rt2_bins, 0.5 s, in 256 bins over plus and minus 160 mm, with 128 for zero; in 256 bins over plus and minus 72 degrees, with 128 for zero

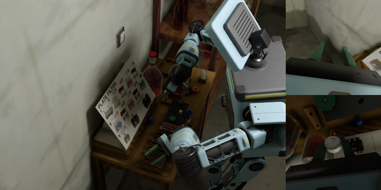R 373 -258 153, 39 -15 -91, 34 94 -1, 42. L 450 220 190, 80 47 -38, 50 -86 0, 50. Base. Camera 448 1156 1544, 3 -71 -71, -100 -4 0

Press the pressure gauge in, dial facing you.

0 106 189 143 129 128 129 180 128 128 128 128 128 128 138 128 128 128
